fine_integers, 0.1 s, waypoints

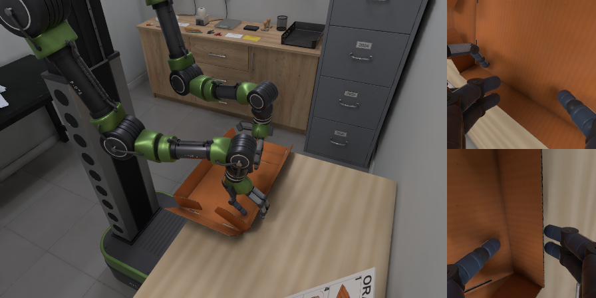R 576 -104 834, 45 0 -89, 89 0 45, 53, tips 0 -34 145, 12 35 146, -12 35 146. L 516 55 881, 8 -58 -81, -12 80 -59, 69, tips 0 53 146, 12 -33 147, -12 -33 147. Base. Camera 789 -667 1595, -37 67 -64, 89 45 -4
57564,-10439,83385,19652,19584,4654,5278,0,-3448,14491,1152,3539,14645,-1151,3540,14646,51576,5541,88066,-2126,29386,-9569,6932,0,5340,14585,1151,-3302,14678,-1151,-3302,14678,0,0,0

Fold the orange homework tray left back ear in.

57546,-10494,82170,19751,19682,4497,5503,0,-3608,14588,1151,3572,14650,-1151,3573,14650,54941,11935,89646,-1317,29461,-9736,5092,0,3505,14548,1151,-3323,14698,-1151,-3323,14698,6,24,1
